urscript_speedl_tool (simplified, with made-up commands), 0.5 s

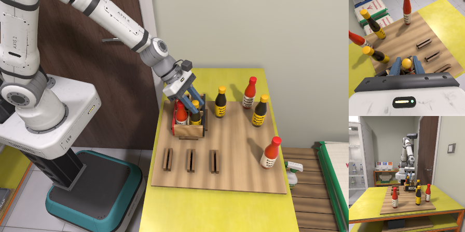R 32 604 540, 56 76 -33, -51 0 -86, 32. Base. Camera 1600, -6 77 64, 100 7 0

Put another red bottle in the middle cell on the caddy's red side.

speedl(in_tool([0.133, 0.005, 0.002, -0.02, 0.00, 0.02]), a=5)
rq_move(148)
set_base([0.000, 0.000, 0.000])
